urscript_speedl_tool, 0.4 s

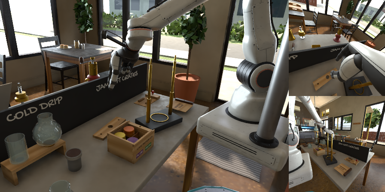R -134 307 890, -29 96 -3, -20 -3 98, 30, tips 21 31 177, 22 103 178, 9 62 105, -14 57 94, -30 55 84. Base. Camera 1322, 1 38 92, 100 -4 0

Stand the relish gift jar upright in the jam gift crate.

speedl(in_tool([0.090, 0.207, -0.027, 0.02, -0.19, -0.07]), a=5)
rq_move(193)
set_thumb([0.001, -0.003, 0.000])
set_index([-0.002, 0.002, 0.000])
set_middle([0.000, 0.000, 0.000])
set_ring([0.000, 0.000, 0.000])
set_little([0.000, 0.000, 0.000])
set_base([0.000, 0.000, 0.000])
